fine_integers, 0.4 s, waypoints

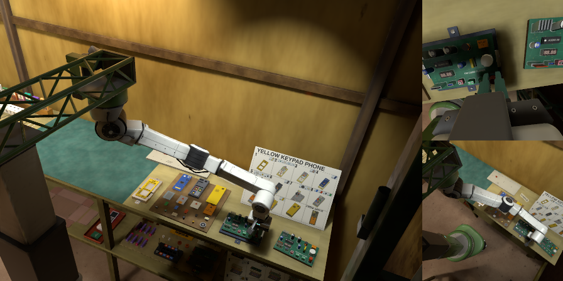R 517 -595 905, 15 0 -99, 4 -100 0, 14. Base. Camera -507 -770 2084, 76 32 -57, 43 -90 7
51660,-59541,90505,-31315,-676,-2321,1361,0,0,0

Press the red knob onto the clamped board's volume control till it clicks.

51686,-59555,89743,-31315,-671,-2321,0,3,-1,3
